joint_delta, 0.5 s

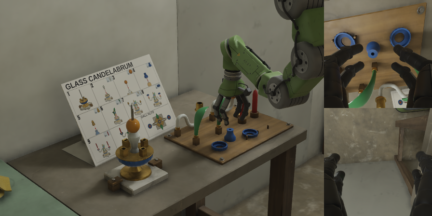R joints 36 -15 57 76 74 -164 -49, 390 -425 975, 0 0 -100, 6 100 0, 126, tips 18 -74 147, 18 74 147, -18 74 147, -18 -74 147. L joints -19 -27 56 76 47 -132 -34, 403 89 890, 0 2 -100, 20 98 2, 51, tips 18 34 147, 18 -34 146, -18 -34 147, -18 34 147. Torso joints 793. Base. Camera -709 1431 1692, 68 -62 -40, -68 -73 -3

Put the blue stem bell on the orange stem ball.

R500500500500500500500500i500500500m500500500 L484517470494481541474499t500500500i500500500m500499500r500501500 B500500500
